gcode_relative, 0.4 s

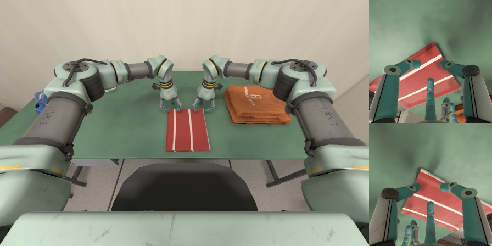R 599 -97 864, 1 9 -100, -100 -1 -2, 46, tips 0 -31 146, 27 16 146, -27 16 146. L 600 68 864, 2 -9 -100, 100 0 2, 46, tips 0 31 146, 27 -15 147, -27 -15 147. Base. Head 0 52. Camera 103 0 1363, 61 0 -79, 0 -100 0

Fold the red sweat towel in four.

T1 G91 G1 X0.4 Y4.1 Z-26.0 A-0.5 B0.2 C0.0 S46.0
T2 G91 G1 X-0.5 Y-4.1 Z-25.8 A0.5 B0.2 C0.0 S45.7
